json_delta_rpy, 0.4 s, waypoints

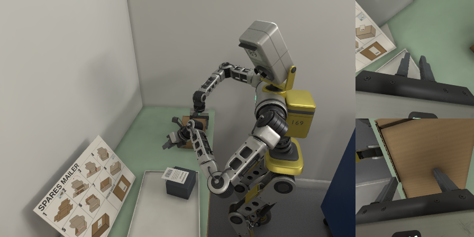R 416 -133 870, 1 1 -100, 98 17 1, 86. L 510 183 939, 71 -2 -71, -45 -78 -43, 24. Base. Camera 155 1002 1641, 28 -81 -52, -95 -30 -5

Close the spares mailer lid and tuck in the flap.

{"right": {"position": {"x": 12.6, "y": -41.8, "z": 53.2}, "rotation": {"roll": 5.5, "pitch": 1.5, "yaw": 0.1}}, "left": {"position": {"x": 7.4, "y": 64.8, "z": 0.5}, "rotation": {"roll": -1.2, "pitch": 10.6, "yaw": 34.5}}}
